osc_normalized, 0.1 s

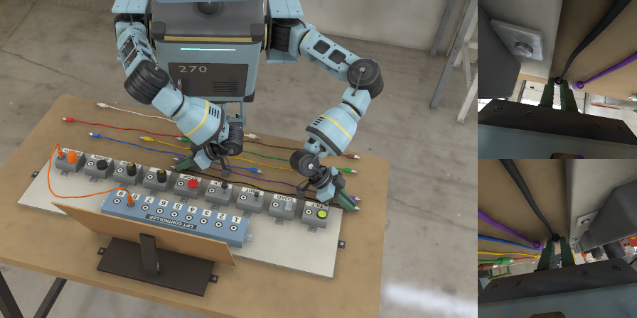R 388 -86 21, -12 -77 -63, 95 -27 14, 13. L 548 434 17, 22 73 -65, -96 28 0, 13. Base. Camera 1569 14 1234, -71 5 -71, 3 100 4

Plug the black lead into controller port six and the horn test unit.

[0.001, -0.003, -0.003, 0.000, 0.000, 0.000, 0.50, 0.000, 0.000, 0.000, 0.000, 0.000, 0.000, 0.99, 0.000, 0.000, 0.000]
